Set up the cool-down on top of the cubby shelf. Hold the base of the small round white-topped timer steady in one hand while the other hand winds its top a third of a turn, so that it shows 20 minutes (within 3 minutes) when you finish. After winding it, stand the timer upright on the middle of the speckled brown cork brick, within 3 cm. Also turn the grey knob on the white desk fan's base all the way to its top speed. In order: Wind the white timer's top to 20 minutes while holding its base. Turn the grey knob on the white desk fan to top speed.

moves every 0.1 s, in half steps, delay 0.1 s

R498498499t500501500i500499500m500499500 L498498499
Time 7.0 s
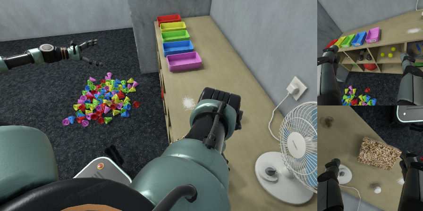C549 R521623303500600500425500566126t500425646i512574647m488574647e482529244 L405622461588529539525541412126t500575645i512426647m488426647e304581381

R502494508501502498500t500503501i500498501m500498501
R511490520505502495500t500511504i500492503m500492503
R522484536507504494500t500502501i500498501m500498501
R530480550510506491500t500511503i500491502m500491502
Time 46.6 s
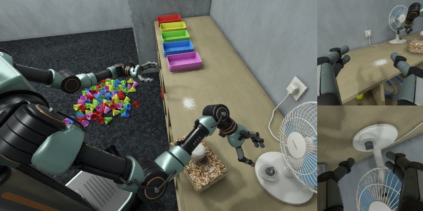C549 R579658320567564463559485580067t500458646i512541646m488541647e479630290 L482651446593490466468522408089t500554646i512448647m488448647e375630412

hold
hold
hold
R496496501
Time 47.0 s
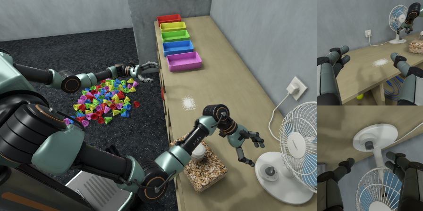C549 R579658320567564462559485579067t500457646i512541646m488541647e479630291 L482651446593490466468522408089t500554646i512448647m488448647e375630412

R496494501
hold
R498496501
hold
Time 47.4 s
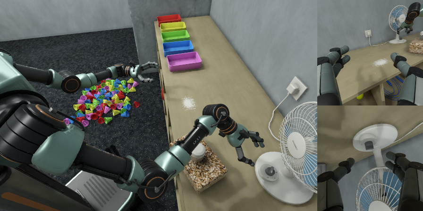C549 R579658320567564462559485579067t500457646i512541646m488541647e479630291 L482651446593490466468522408089t500554646i512448647m488448647e375630412

hold
hold
hold
hold
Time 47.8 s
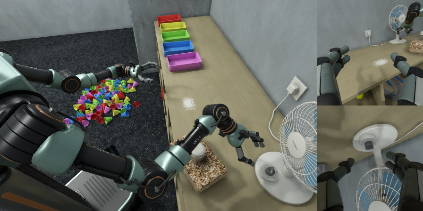C549 R579658320567564462559485579067t500457646i512541646m488541647e479630291 L482651446593490466468522408089t500554646i512448647m488448647e375630412

hold
hold
hold
hold
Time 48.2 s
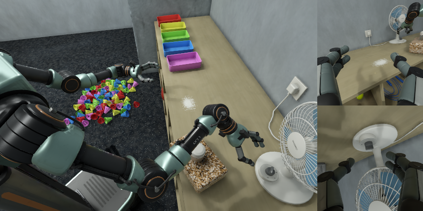C549 R579658320567564462559485579067t500457646i512541646m488541647e479630291 L482651446593490466468522408089t500554646i512448647m488448647e375630412

hold
hold
hold
hold
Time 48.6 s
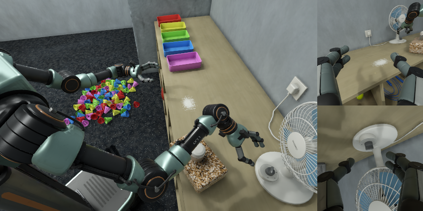C549 R579658320567564462559485579067t500457646i512541646m488541647e479630291 L482651446593490466468522408089t500554646i512448647m488448647e375630412

hold
hold
hold
hold
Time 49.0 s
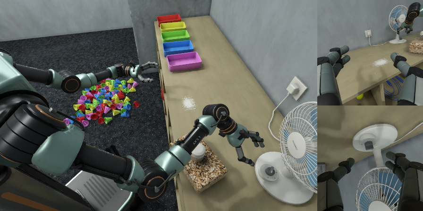C549 R579658320567564462559485579067t500457646i512541646m488541647e479630291 L482651446593490466468522408089t500554646i512448647m488448647e375630412

hold
hold
hold
hold
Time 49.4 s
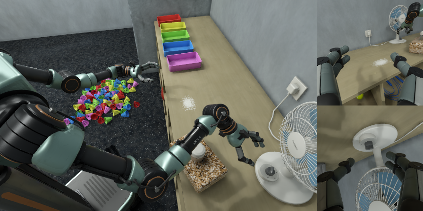C549 R579658320567564462559485579067t500457646i512541646m488541647e479630291 L482651446593490466468522408089t500554646i512448647m488448647e375630412

hold
hold
hold
hold
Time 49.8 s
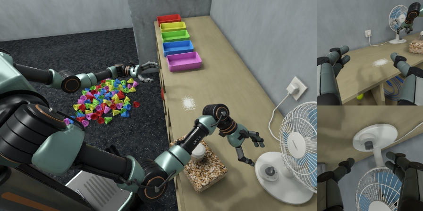C549 R579658320567564462559485579067t500457646i512541646m488541647e479630291 L482651446593490466468522408089t500554646i512448647m488448647e375630412

hold
hold
hold
hold
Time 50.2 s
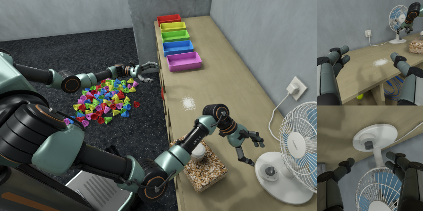C549 R579658320567564462559485579067t500457646i512541646m488541647e479630291 L482651446593490466468522408089t500554646i512448647m488448647e375630412

hold
hold
hold
hold
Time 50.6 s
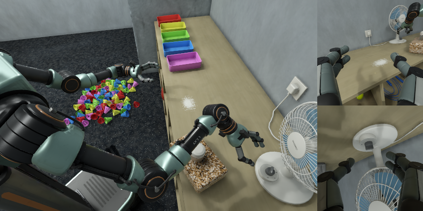C549 R579658320567564462559485579067t500457646i512541646m488541647e479630291 L482651446593490466468522408089t500554646i512448647m488448647e375630412

hold
hold
hold
hold
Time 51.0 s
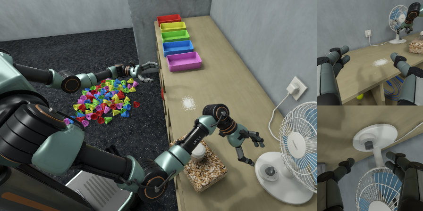C549 R579658320567564462559485579067t500457646i512541646m488541647e479630291 L482651446593490466468522408089t500554646i512448647m488448647e375630412

hold
hold
hold
hold
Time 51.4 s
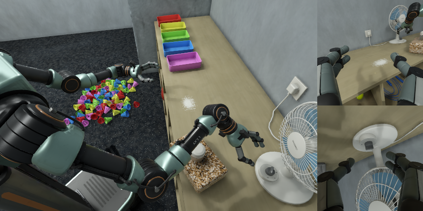C549 R579658320567564462559485579067t500457646i512541646m488541647e479630291 L482651446593490466468522408089t500554646i512448647m488448647e375630412

hold
hold
hold
hold
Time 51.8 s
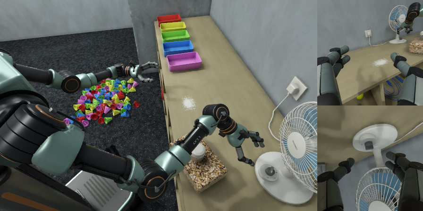C549 R579658320567564462559485579067t500457646i512541646m488541647e479630291 L482651446593490466468522408089t500554646i512448647m488448647e375630412

hold
hold
hold
hold
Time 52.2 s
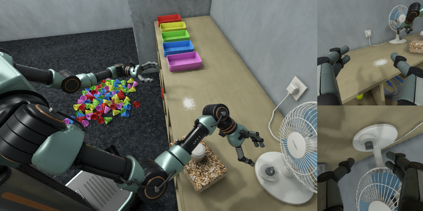C549 R579658320567564462559485579067t500457646i512541646m488541647e479630291 L482651446593490466468522408089t500554646i512448647m488448647e375630412

done
